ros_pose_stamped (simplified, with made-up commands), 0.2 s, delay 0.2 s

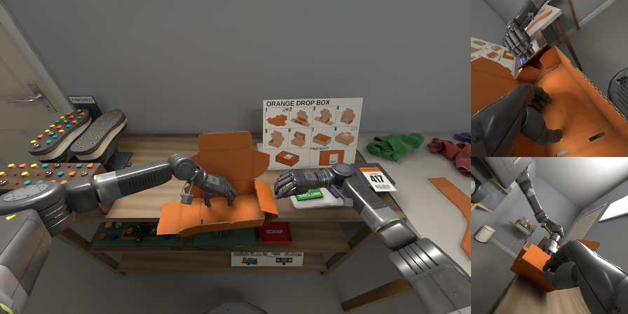R 456 -152 875, -10 73 -68, -9 67 74, 0, tips 14 42 123, 21 51 126, 4 49 125, -12 51 121, -27 53 109. L 457 60 822, -1 2 -100, -14 99 2, 60, tips 15 -9 125, 21 -84 125, 4 -85 125, -12 -85 122, -28 -87 109. Base. Head 0 42. Camera 90 0 1408, 72 0 -69, 0 -100 0
right_pose: {position: {x: 0.4557, y: -0.1521, z: 0.8746}, orientation: {x: 0.061, y: -0.914, z: -0.401, w: 0.026}}
right_gripper: {position: 0.0000}
right_thumb: {thumb_x: 0.0145, thumb_y: 0.0419, thumb_z: 0.1234}
right_index: {index_x: 0.0213, index_y: 0.0515, index_z: 0.1256}
right_middle: {middle_x: 0.0039, middle_y: 0.0494, middle_z: 0.1250}
right_ring: {ring_x: -0.0123, ring_y: 0.0506, ring_z: 0.1214}
right_little: {little_x: -0.0274, little_y: 0.0527, little_z: 0.1091}
left_pose: {position: {x: 0.4568, y: 0.0603, z: 0.8216}, orientation: {x: 0.069, y: -0.998, z: -0.011, w: 0.005}}
left_gripper: {position: 0.0600}
left_thumb: {thumb_x: 0.0150, thumb_y: -0.0092, thumb_z: 0.1246}
left_index: {index_x: 0.0207, index_y: -0.0836, index_z: 0.1254}
left_middle: {middle_x: 0.0041, middle_y: -0.0849, middle_z: 0.1254}
left_ring: {ring_x: -0.0124, ring_y: -0.0850, ring_z: 0.1217}
left_little: {little_x: -0.0275, little_y: -0.0866, little_z: 0.1091}
base: {forward: 0.0000, left: 0.0000, turn_left: 0.000}
head: {pan: 0.002, tilt: 0.731}

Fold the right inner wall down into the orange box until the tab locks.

right_pose: {position: {x: 0.4631, y: -0.1572, z: 0.8737}, orientation: {x: 0.061, y: -0.905, z: -0.421, w: 0.025}}
right_thumb: {thumb_x: 0.0153, thumb_y: 0.0443, thumb_z: 0.1226}
right_index: {index_x: 0.0215, index_y: 0.0483, index_z: 0.1246}
right_middle: {middle_x: 0.0041, middle_y: 0.0483, middle_z: 0.1247}
right_ring: {ring_x: -0.0122, ring_y: 0.0516, ring_z: 0.1214}
right_little: {little_x: -0.0276, little_y: 0.0530, little_z: 0.1091}
left_pose: {position: {x: 0.4678, y: 0.0600, z: 0.8219}, orientation: {x: 0.069, y: -0.998, z: -0.012, w: 0.004}}
left_gripper: {position: 0.0596}
left_thumb: {thumb_x: 0.0153, thumb_y: -0.0095, thumb_z: 0.1247}
left_index: {index_x: 0.0206, index_y: -0.0838, index_z: 0.1255}
left_middle: {middle_x: 0.0041, middle_y: -0.0848, middle_z: 0.1255}
left_ring: {ring_x: -0.0124, ring_y: -0.0848, ring_z: 0.1216}
left_little: {little_x: -0.0277, little_y: -0.0866, little_z: 0.1091}
base: {forward: 0.0001, left: -0.0002, turn_left: 0.000}
